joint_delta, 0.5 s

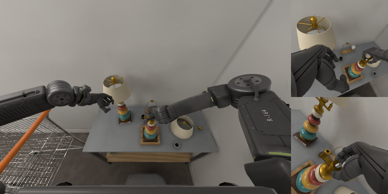R joints 90 28 -122 118 -148 63 -79, 453 -40 311, -1 0 -100, 97 23 -1, 24, tips 12 20 105, 20 57 105, 5 57 106, -8 33 56, -18 33 50. L joints 95 78 -101 132 88 -45 71, 411 162 472, -25 -64 -72, -95 3 31, 23, tips 13 -15 91, 14 -64 91, 5 -37 63, -8 -33 55, -18 -33 50. Torso joints 928. Base. Head 0 48. Camera 132 1 857, 67 0 -74, 0 -100 0

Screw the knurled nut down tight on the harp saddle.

R568318440427725677908484t500505500i500498499m500498499r500500498l501500497 L500500500500499500501501t500500500m500500500r500500500l500500500 B500500500
